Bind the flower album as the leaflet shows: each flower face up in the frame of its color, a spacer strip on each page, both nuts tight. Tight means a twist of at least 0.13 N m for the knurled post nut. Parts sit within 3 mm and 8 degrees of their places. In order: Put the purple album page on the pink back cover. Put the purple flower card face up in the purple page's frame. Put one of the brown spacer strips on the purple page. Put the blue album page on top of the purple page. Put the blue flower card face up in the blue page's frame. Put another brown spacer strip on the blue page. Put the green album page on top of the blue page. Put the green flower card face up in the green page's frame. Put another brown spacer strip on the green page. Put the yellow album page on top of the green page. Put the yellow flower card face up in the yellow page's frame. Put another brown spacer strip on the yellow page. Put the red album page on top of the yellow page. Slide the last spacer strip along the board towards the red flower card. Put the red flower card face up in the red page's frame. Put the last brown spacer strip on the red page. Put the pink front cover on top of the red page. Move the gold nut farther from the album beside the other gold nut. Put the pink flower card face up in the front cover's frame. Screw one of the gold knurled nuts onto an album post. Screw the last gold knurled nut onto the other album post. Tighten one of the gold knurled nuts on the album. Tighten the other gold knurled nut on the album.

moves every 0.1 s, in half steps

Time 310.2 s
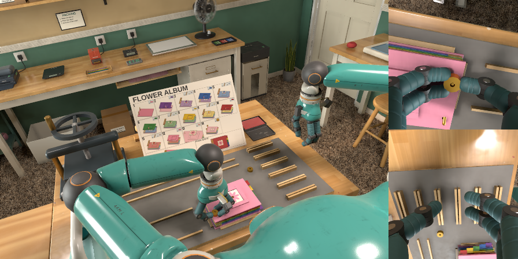C536 R576655436500600500534500406029t500476645i512523646m488523647e643599404 L495679382500600500411500455009t500515629i512489630m488489630e426613355

hold
L500500500500496500500t500494497i500504498m500505498
L500500500500494500500t500498499i500502499m500502499
L502498501500492500500t500501500i500499500m500499500
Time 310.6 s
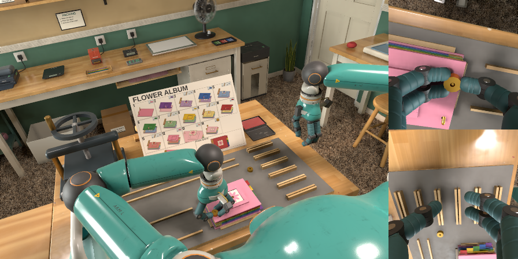C536 R576655436500600500534500406029t500476645i512523646m488523647e643599404 L495679382500600500412500452010t500516629i512489630m488488630e426613355

L502496501500484500500t500502500i500498500m500498500
L500496500500454500500t500503500i500496500m500497500
L500498500500420500500t500504500i500495500m500496500e500494500
L500500500498404499500
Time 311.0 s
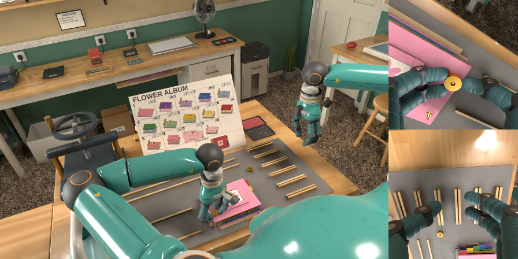C536 R576655436500600500534500406029t500476645i512523646m488523647e643599404 L496678382500600500439500421018t500520630i512484630m488485631e426613355

L500500500498402499500t500501500i500497500m500497500
L500500500500402500500i500498500m500498500
L500500500500400500500t500499500
L500500500500400500500i500499500m500499500
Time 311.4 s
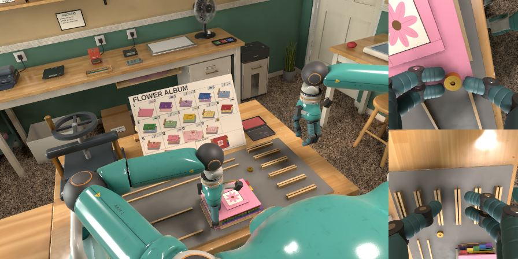C536 R576655436500600500534500406029t500476645i512523646m488523647e643599404 L495678382500600500508500400021t500520630i512482630m488482631e426613355

L500500500498400499500e498496499
L500500500501402498500
L500500500501402498500
L500500500500400500500
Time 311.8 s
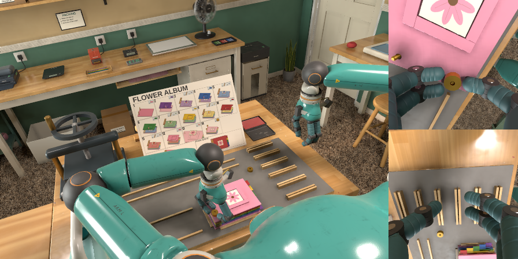C536 R576655436500600500534500406029t500476645i512523646m488523647e643599404 L495678382500600500573500431021t500520630i512482631m488482631e426613355

L500500500498400499500
L500500500498402499500
L500500500500402500500e500496500
L500500500500400500500
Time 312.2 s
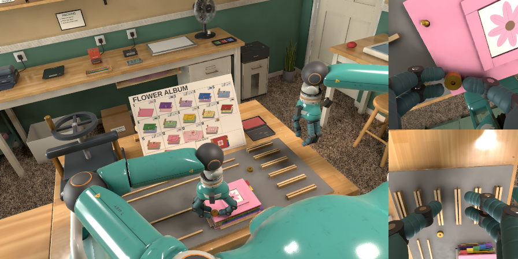C536 R576655436500600500534500406029t500476645i512523646m488523647e643599404 L495678382500600500599500489021t500520630i512482631m488482631e426614355

L500500500500408500500
L500502500500442500500
L500502500500478500500
hold
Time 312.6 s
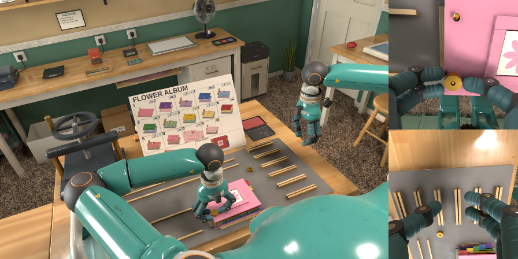C536 R576655436500600500534500406029t500476645i512523646m488523647e643599404 L495678382500600500594500533021t500520630i512482631m488482631e426614355

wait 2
Lt500494500i500505500m500505500
hold
Lt500498500i500505500m500505500
Lt500502499i500505500m500505500
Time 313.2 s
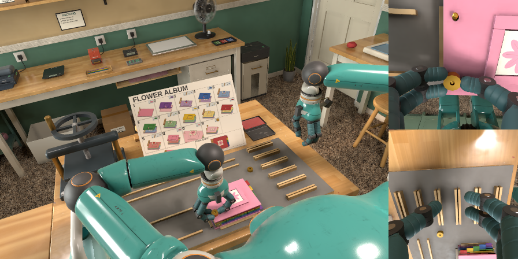C536 R576655436500600500534500406029t500476645i512523646m488523647e643599404 L496678382500600500594500533014t500517630i512486631m488486631e426614355

Lt500501499i500501500m500501500
Lt500495497i500503498m500503498
Lt500489494i500506496m500506496
Lt500486493i500509495m500508495
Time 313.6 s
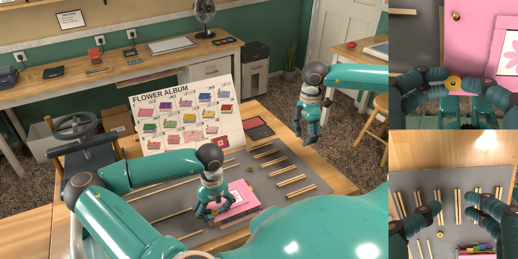C536 R576655436500600500534500406029t500476645i512523646m488523647e643599404 L495678382500600500594500533012t500516629i512487630m488488630e426614355

L500500500500508500500
L498500499500524500500t500488494i500510495m500509496
L498500499500536500500
L498500499500540500500
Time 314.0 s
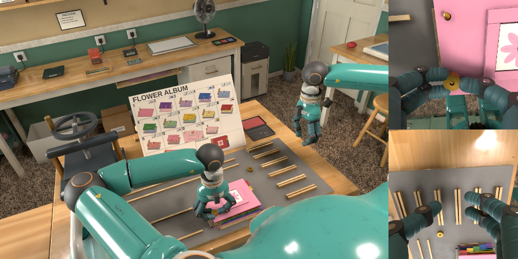C536 R576655436500600500534500406029t500476645i512523646m488523647e643599404 L496678382500600500598500519010t500515629i512487630m488490630e426614355

L500500500500534500500
L500500500500524500500
L500498500500518500500t500490494m500505497
L499498502500514500500t500489494i500512494
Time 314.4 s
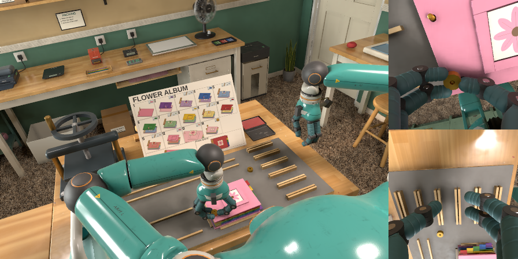C536 R576655436500600500534500406029t500476645i512523646m488523647e643599404 L495678382500600500600500499009t500515629i512486630m488492630e426614355

L501500503500512500500
L502500501500514500500
L502500501500514500500
L501498503500514500500
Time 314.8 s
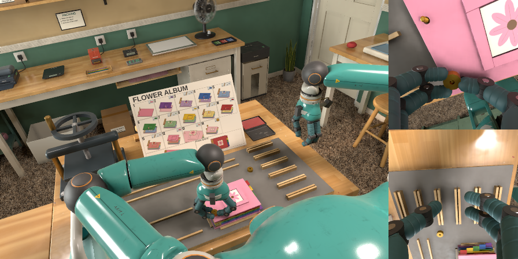C536 R576655436500600500534500406029t500476645i512523646m488523647e643599404 L495678382500600500599500489008t500514629i512486630m488492630e426614355

L501498503500514500500
L501500503500514500500
L501500503500514500500
L501500503500512500500
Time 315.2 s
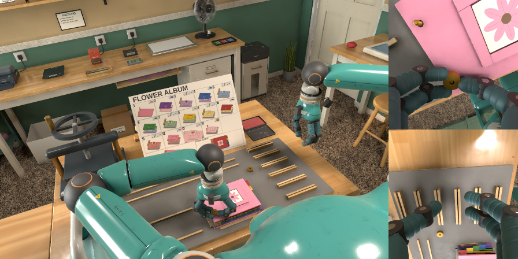C536 R576655436500600500534500406029t500476645i512523646m488523647e643599404 L495678382500600500598500479008t500514629i512486630m488491630e426614355

L501498503500512500500e498492499
L501498503500514500500
L501500503500514500500
L502500501498514499500
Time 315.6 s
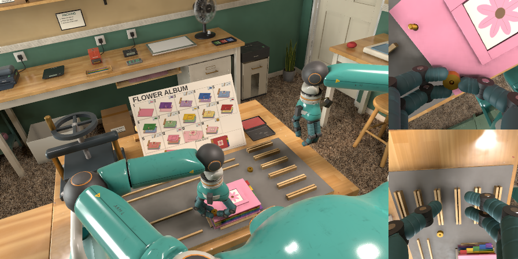C536 R576655436500600500534500406029t500476645i512523646m488523647e643599404 L495678382500600500595500470008t500514629i512486630m488491630e426614355

L501500503500514500500
L501500503500514500500i500513493
L501500503500514500500
L501498503501514498500
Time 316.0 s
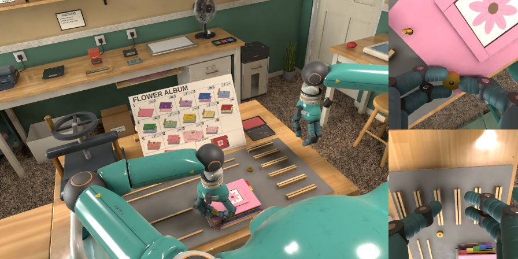C536 R576655436500600500534500406029t500476645i512523646m488523647e643599404 L495678382500600500592500461008t500514629i512486630m488491630e426614355

L500500500500496500500
hold
hold
hold
hold
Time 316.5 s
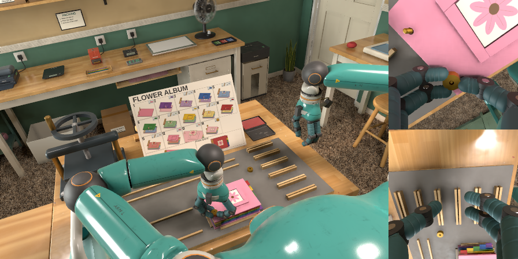C536 R576655436500600500534500406029t500476645i512523646m488523647e643599404 L495679382500600500593500463008t500514629i512487630m488491630e426614355

L500500500500518500500
L500498500500530500500
L500498500500522500500
hold
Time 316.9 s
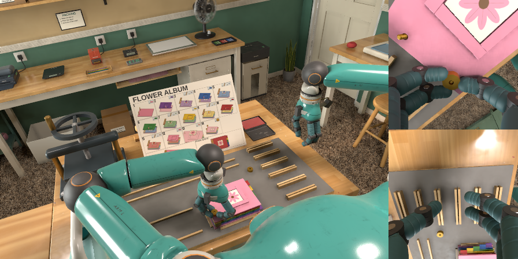C536 R576655436500600500534500406029t500476645i512523646m488523647e643599404 L495678381500600500587500451008t500514629i512486630m488492630e426614355

hold
hold
hold
L501498503500518500500
L501498503500530500500
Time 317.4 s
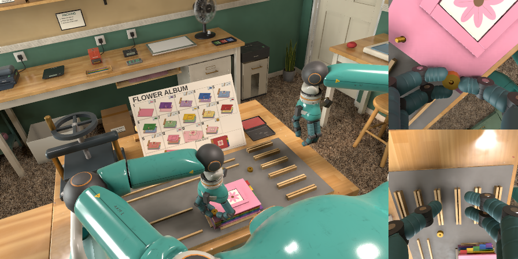C536 R576655436500600500534500406029t500476645i512523646m488523647e643599404 L495678381500600500584500447008t500514629i512486630m488492629e426614355

L502498501500522500500
L502500501i500514492
hold
L502500501500502500500
hold
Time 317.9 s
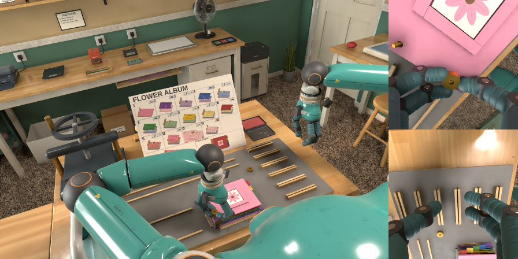C536 R576655436500600500534500406029t500476645i512523646m488523647e643599404 L495678381500600500579500439008t500514629i512486630m488492629e426614355

L501498503498506499500
L501498503500520500500
L502500501500528500500
L502500501500520500500
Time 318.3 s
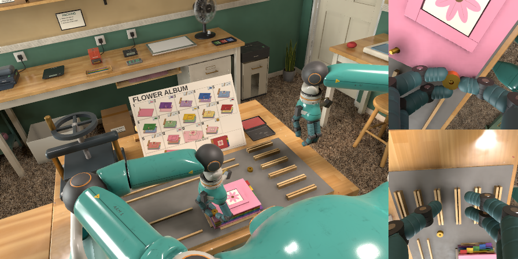C536 R576655436500600500534500406029t500476645i512523646m488523647e643599404 L495678381500600500570500429008t500514629i512486630m488493629e426614354

hold
Li500515491m500502498
hold
L502498501500504500500
L502498501500518500500
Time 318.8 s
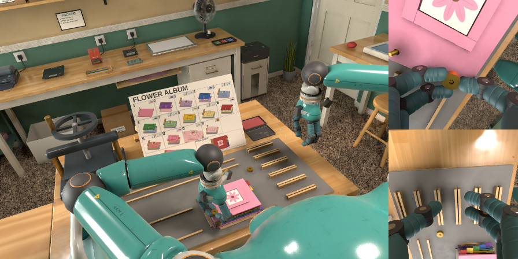C536 R576655436500600500534500406029t500476645i512523646m488523647e643599404 L495678381500600500569500427008t500514629i512486630m488493629e426614354

L503500502500528500500
L503500502500520500500
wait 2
L502500501500500500500
hold
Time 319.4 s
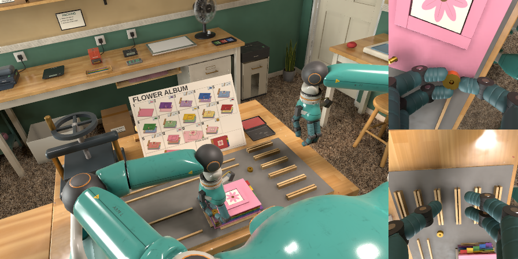C536 R576655436500600500534500406029t500476645i512523646m488523647e643599404 L495678381500600500559500419008t500514629i512486630m488493629e426614354

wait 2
Lt500492496i500512494m500501500
Lt500497499i500504498
Lt500501500i500499500m500499500
Lt500502500i500499500m500498500
Lt500503500i500498500m500496500
Lt500504500i500497499m500495499
Lt500508500i500493500m500487500
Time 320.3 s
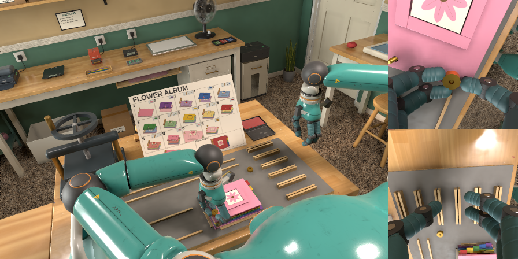C536 R576655436500600500534500406029t500476645i512523646m488523647e643599404 L495678381500600500559500419014t500518629i512482630m488490630e426614354

Lt500505500m500485500
Li500498501m500486501
Lm500495501
L498498499i500501500m500501501
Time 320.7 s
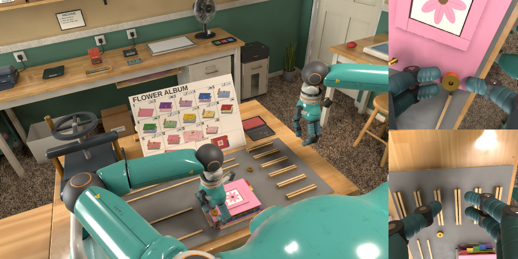C536 R576655436500600500534500406029t500476645i512523646m488523647e643599404 L495678382500600500559500419029t500523629i512478631m488475630e426614354

L500490500
L502480504
L511472516
L524472534499496502500m500501500
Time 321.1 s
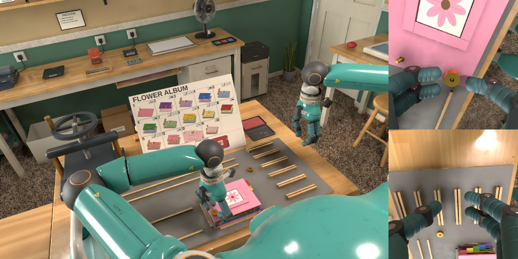C536 R576655436500600500534500406029t500476645i512523646m488523647e643599404 L496675383500600500559500419028t500523629i512478631m488478631e427612355

L542480558499492502500
L555492578500490500500
L560498589500490500500
L562500590502488501500
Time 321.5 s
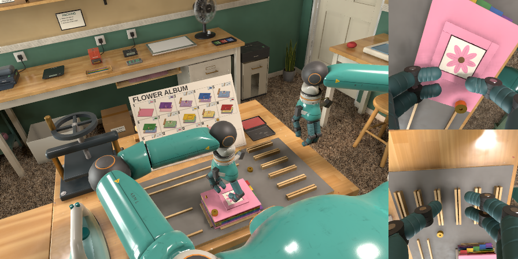C536 R576655436500600500534500406029t500476645i512523646m488523647e643599404 L507672398500600499564500423027t500523630i512478631m488479631e440612366

L562500590503488499500
L562500590503488499500
L564500591503488499500
L562502590502488501500
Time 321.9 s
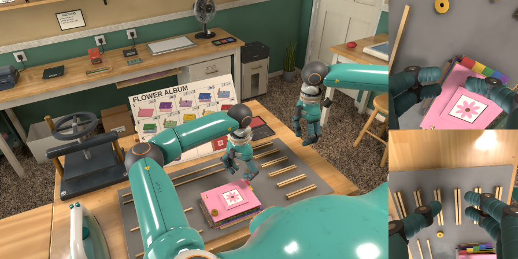C536 R576655436500600500534500406029t500476645i512523646m488523647e643599404 L519672415500600500570500429027t500523630i512478631m488479631e459612376

L556508584502490501500
L551516574503490499500
L533522549
L517524527
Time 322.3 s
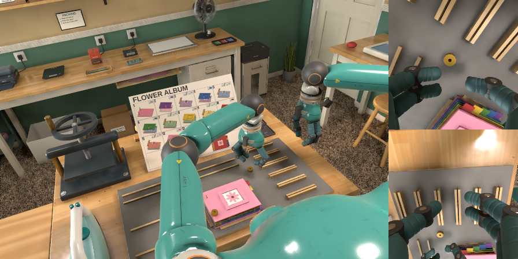C536 R576655436500600500534500406029t500476645i512523646m488523647e643599404 L530674432499600499575500434027t500523630i512478631m488479631e478614380

L505518510
L501508503502498501500
hold
hold
